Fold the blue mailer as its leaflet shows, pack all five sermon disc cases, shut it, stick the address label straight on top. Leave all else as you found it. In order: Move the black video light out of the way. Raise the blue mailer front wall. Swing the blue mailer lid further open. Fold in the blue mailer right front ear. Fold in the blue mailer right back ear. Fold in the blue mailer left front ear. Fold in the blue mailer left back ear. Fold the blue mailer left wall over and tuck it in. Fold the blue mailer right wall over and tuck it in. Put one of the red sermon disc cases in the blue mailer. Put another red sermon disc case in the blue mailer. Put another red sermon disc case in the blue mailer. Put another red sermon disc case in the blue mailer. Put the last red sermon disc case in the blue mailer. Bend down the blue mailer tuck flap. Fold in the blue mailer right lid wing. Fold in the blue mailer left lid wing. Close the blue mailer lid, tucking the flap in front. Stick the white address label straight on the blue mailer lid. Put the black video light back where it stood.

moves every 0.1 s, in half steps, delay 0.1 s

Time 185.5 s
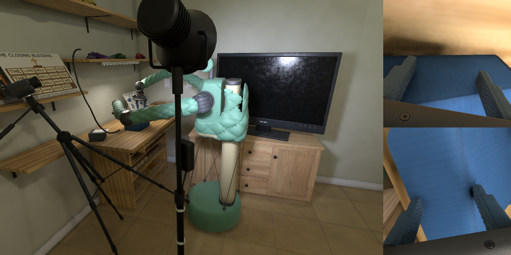C519 R381616725500600500404500526065e465527815 L344651730530591530524462589078e389601602

R496516501
R496518501501500502497
R494518502503500516500
R491520503509500533500e501494497
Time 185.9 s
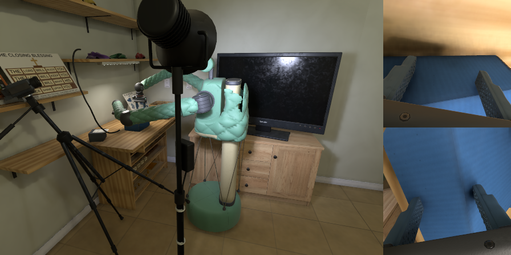C519 R380620725499600501404499526062e464529814 L344651730530591530524462589078e389601602

R486520503512500542494
R486520503512500542486
R488520502511500539500
R491522503510500537495
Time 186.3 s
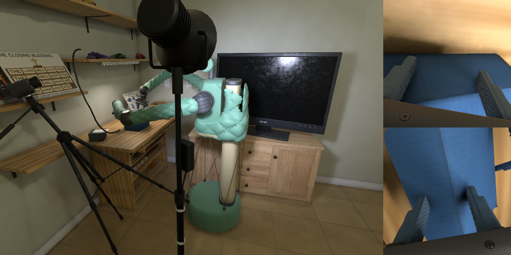C519 R377624726472596508408471525048e466526815 L344651730530591530524462589077e389601602

R496524501510500537500
R502524499510500537500e484514490
R504514499508500523500
R501504497503500509497 L503496497
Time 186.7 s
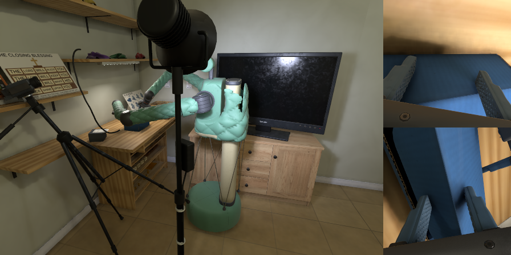C519 R377629726449585514418447523044e466526814 L344651730530591530524462589077e389601602

R501500497501500502496
hold
R502502499501500502500
R506510498503500509500
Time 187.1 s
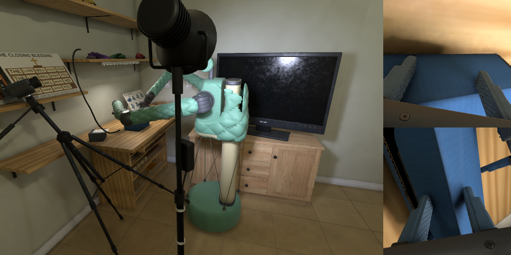C519 R377629726448584515419446522041e465525814 L344651730530591530524462589077e389601602

R509520497505500515500
R513526496505500515500
R513528496501500510514
R517524494499500496500e486520496
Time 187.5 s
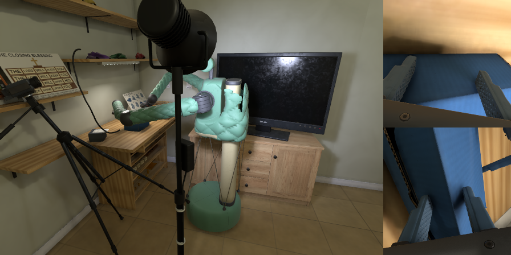C519 R379633726440578517425438521041e464528814 L344651730530591530524462589077e389601602

R523520492497500484525e490510495
R525522492494500477500e492506496
R527528491492500471500
R521530493494500475500 L502496499
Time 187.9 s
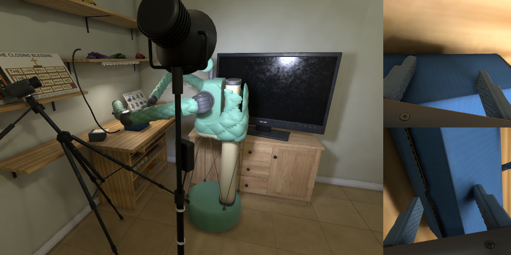C519 R383638725449585514418447522066e463530814 L345651730530591530524462589077e389601602

R515530495494500481500
R509530497
R506526498
R504522499
